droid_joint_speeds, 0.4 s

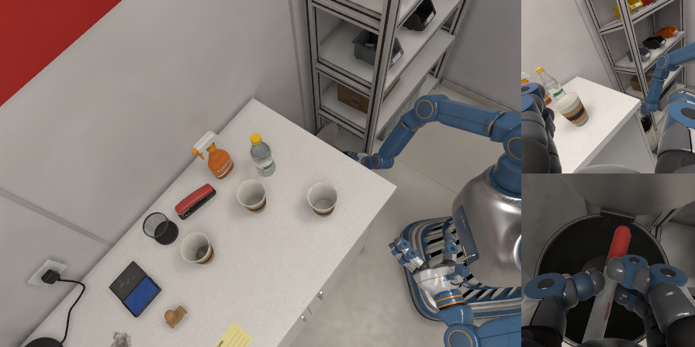R joints 59 92 23 73 9 -39 38, 487 -447 440, 53 -37 -76, -57 -82 0, 3, tips 0 -14 107, 15 8 107, -16 16 110. L joints -2 14 -19 109 68 88 -55, 432 117 1129, 11 -99 -7, -94 -8 -32, 115, tips 0 72 116, 15 -71 117, -15 -71 117. Torso joints 70. Camera 685 332 2076, 12 -44 -89, -98 8 -17

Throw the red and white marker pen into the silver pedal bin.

[-0.09, 0.50, -0.01, -0.85, -0.10, 0.34, 0.05, 1.00, 0.000, 0.000, 0.000, 0.000, 0.000, 0.000, 0.000, 0.000, 0.000, 0.00, 0.00, 0.00, 0.00, 0.00, 0.00, 0.00, 0.00, 0.000, 0.000, 0.000, 0.000, 0.000, 0.000, 0.000, 0.000, 0.000, 0.000]
